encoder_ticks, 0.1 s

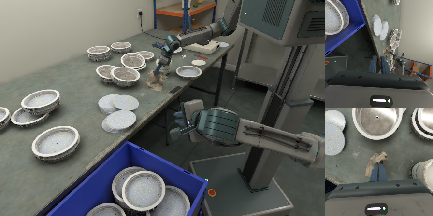R joints -21 44 108 26 -58 -147, 432 -483 853, 46 -12 -88, -26 -97 0, 2. L joints -3 22 115 75 -80 -151, 463 171 1003, 24 -83 -51, 10 -50 86, 12. Torso joints 880. Camera 607 657 1412, -15 -79 -59, -98 19 -1
1815,2544,3281,2341,1386,371,2,2018,2300,3360,2906,1136,331,12,880

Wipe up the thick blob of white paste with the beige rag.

1802,2579,3249,2374,1428,371,4,2018,2300,3360,2906,1135,331,12,880
